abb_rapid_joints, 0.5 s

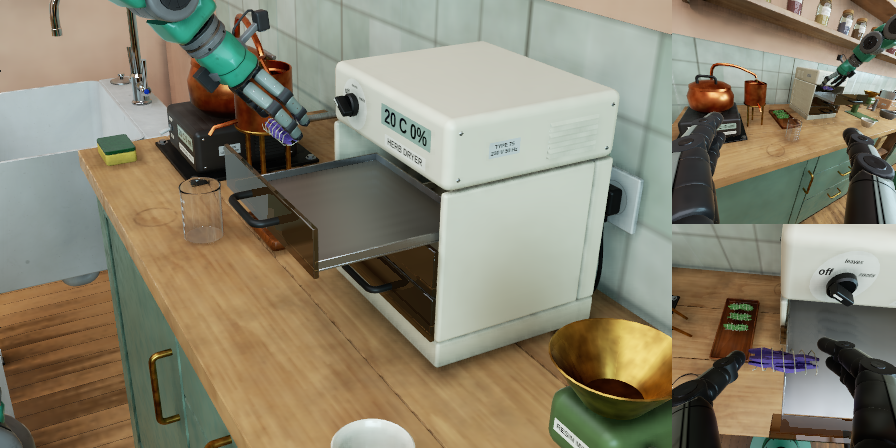R joints 12 -3 -19 26 31 16 94, 578 -259 275, 55 -30 -78, -39 -92 7, 84, tips 0 -52 146, 12 44 147, -12 55 146. L joints 42 5 28 28 28 25 -21, 487 321 271, 55 -83 -7, -83 -55 10, 126, tips 0 75 145, 12 -74 147, -12 -74 147. Camera -279 -948 650, 74 51 -44, 57 -82 -1
T_ROB_R: MoveAbsJ [11.8,-2.7,-19.2,25.9,31.4,16.3,94.0], vmax, fine, tool0;
T_ROB_R: g_MoveTo 84.4;
T_ROB_R: Set_thumb [0.0,-51.9,145.7];
T_ROB_R: Set_index [11.5,44.5,147.2];
T_ROB_R: Set_middle [-11.5,54.7,146.2];
T_ROB_L: MoveAbsJ [42.1,4.9,28.2,28.4,28.2,25.4,-20.8], vmax, fine, tool0;
T_ROB_L: g_MoveTo 126.1;
T_ROB_L: Set_thumb [0.0,75.2,145.4];
T_ROB_L: Set_index [11.5,-74.1,146.5];
T_ROB_L: Set_middle [-11.5,-74.1,146.5];

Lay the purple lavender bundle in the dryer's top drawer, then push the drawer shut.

T_ROB_R: MoveAbsJ [19.3,-3.8,-12.0,28.9,24.5,13.0,82.1], vmax, fine, tool0;
T_ROB_R: g_MoveTo 69.9;
T_ROB_R: Set_thumb [0.0,-43.8,145.8];
T_ROB_R: Set_index [11.5,44.4,147.2];
T_ROB_R: Set_middle [-11.5,42.6,146.6];
